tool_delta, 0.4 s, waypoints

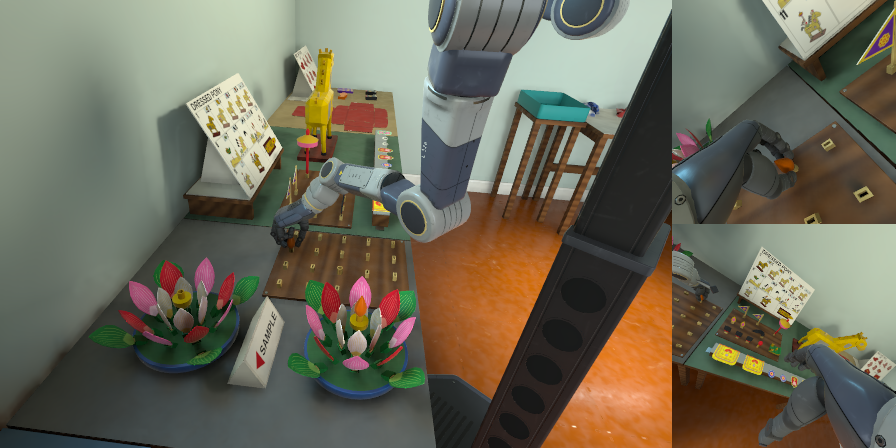R 386 204 1110, 0 100 0, -95 0 33, 96, tips 15 -12 123, 21 106 124, 4 106 125, -13 107 122, -28 104 102. L -88 573 819, 0 100 0, 99 0 -10, 16, tips 15 -30 125, 24 -60 126, 7 -62 125, -10 -40 63, -21 -39 57. Base. Camera 604, 3 53 85, 100 -5 0

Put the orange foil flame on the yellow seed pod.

R500500500t500500500 L499499480500500500486t500496499i499501499m500501499r500499499l500499499 B500500500
